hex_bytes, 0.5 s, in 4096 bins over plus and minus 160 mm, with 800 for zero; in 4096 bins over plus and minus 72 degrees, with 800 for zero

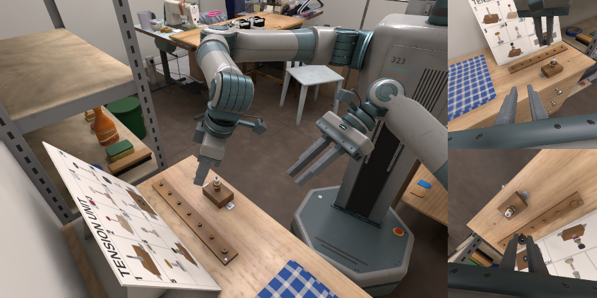R -81 470 474, -33 94 9, -12 6 -99, 20. L 157 455 449, -72 64 -27, -35 0 93, 24. Base. Camera 600, -3 63 78, 100 4 0

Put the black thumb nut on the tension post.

93E6A37D0723965458E8C800800800800800800CF5800800800
